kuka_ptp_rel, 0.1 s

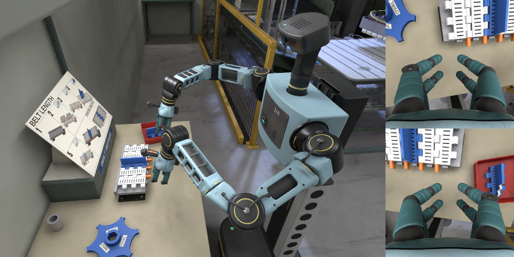R joints 78 57 -76 106 -103 80 -45, 530 -223 149, 29 11 -95, 7 -99 -9, 28, tips 18 -22 131, 19 22 131, -19 22 131, -19 -22 131. L joints 63 24 -60 94 -125 92 -39, 546 50 132, 30 -15 -94, -15 -98 11, 26, tips 19 21 131, 19 -21 131, -19 -21 131, -19 21 131. Torso joints 722. Base. Camera 504 678 816, -11 -80 -60, -99 13 1

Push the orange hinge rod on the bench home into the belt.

R: PTP_REL {A1 -0.17, A2 0.43, A3 0.17, A4 0.26, A5 0.04, A6 -0.34, A7 -0.15}
R: GRIP(28.6)
L: PTP_REL {A1 0.01, A2 -0.02, A3 0.00, A4 -0.05, A5 0.00, A6 -0.01, A7 -0.02}
